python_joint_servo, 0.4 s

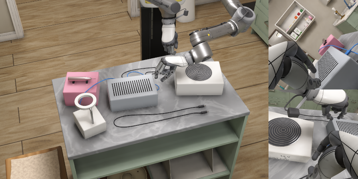R joints 112 39 -104 114 -103 61 -48, 503 9 133, -12 31 -94, 90 -37 -24, 7, tips 17 34 122, 18 67 124, 7 47 81, -11 43 71. L joints 66 34 -57 87 109 -34 -54, 701 -98 134, 24 -53 -82, 9 85 -52, 6, tips 16 -34 134, 17 -66 135, 7 -47 80, -11 -43 71. Torso joints 710. Base. Camera 2025 -300 1338, -72 4 -69, 8 100 -3
right.servo_j([1.959, 0.684, -1.820, 1.995, -1.798, 1.065, -0.845])
right.gripper.move(0.007)
right.move_thumb(0.017, 0.034, 0.122)
right.move_index(0.018, 0.067, 0.124)
right.move_middle(0.007, 0.047, 0.081)
right.move_ring(-0.011, 0.043, 0.071)
left.servo_j([1.154, 0.587, -0.998, 1.523, 1.904, -0.587, -0.944])
left.gripper.move(0.006)
left.move_thumb(0.016, -0.034, 0.134)
left.move_index(0.017, -0.066, 0.135)
left.move_middle(0.007, -0.047, 0.080)
left.move_ring(-0.011, -0.043, 0.071)
torso.move(0.710)
base.move(0.000, 0.000, 0.000)

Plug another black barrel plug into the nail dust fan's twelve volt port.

right.servo_j([1.987, 0.591, -1.787, 2.041, -1.946, 1.032, -0.906])
right.move_middle(0.006, 0.047, 0.080)
left.move_index(0.017, -0.067, 0.135)
left.move_ring(-0.011, -0.043, 0.072)
